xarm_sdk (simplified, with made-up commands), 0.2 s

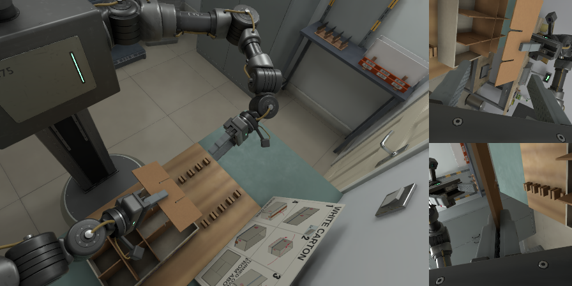R 493 54 230, 4 92 -40, -2 -40 -92, 2. L 504 249 257, -4 -91 -41, -2 -41 91, 72. Base. Camera 675 -67 852, -28 48 -83, 71 69 16
right.set_servo_cartesian([492.5, 54.3, 230.2, -113.6, 0.0, -2.6])
right.set_gripper_position(19)
left.set_servo_cartesian([503.6, 248.7, 257.0, 114.4, -0.1, -2.5])
left.set_gripper_position(560)
base.move(0.0, 0.0, 0.0)

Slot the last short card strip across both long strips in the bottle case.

right.set_servo_cartesian([492.5, 49.4, 215.3, -132.0, 0.1, -2.6])
right.set_gripper_position(31)
left.set_servo_cartesian([505.2, 286.6, 260.7, 125.0, -0.2, -3.0])
left.set_gripper_position(850)
base.move(-0.2, 0.0, 0.0)
